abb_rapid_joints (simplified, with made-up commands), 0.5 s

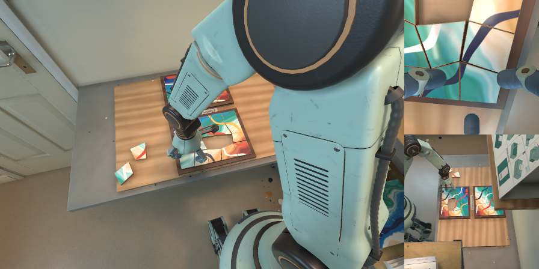R joints -28 19 129 -10 25 -120, 311 175 68, 1 -1 -100, -92 40 -1, 59, tips 0 -38 139, 32 19 138, -33 19 139. Torso joints 273. Base. Camera 36 195 685, 47 -11 -87, -23 -97 0
MoveAbsJ [-28.1,19.2,129.0,-9.8,25.0,-119.7], v10, fine, tool0;
g_MoveTo 58.9;
Set_thumb [0.0,-37.5,139.3];
Set_index [32.0,18.6,138.5];
Set_middle [-32.7,19.1,139.4];
Set_torso [273.5];
Set_base [0.0,0.0,0.0];

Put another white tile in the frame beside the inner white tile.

MoveAbsJ [-44.4,29.5,110.6,-9.7,34.6,-82.7], v400, fine, tool0;
Set_thumb [0.0,-36.7,138.6];
Set_index [32.3,18.7,137.9];
Set_middle [-32.7,19.3,139.4];
Set_base [0.2,0.2,0.0];
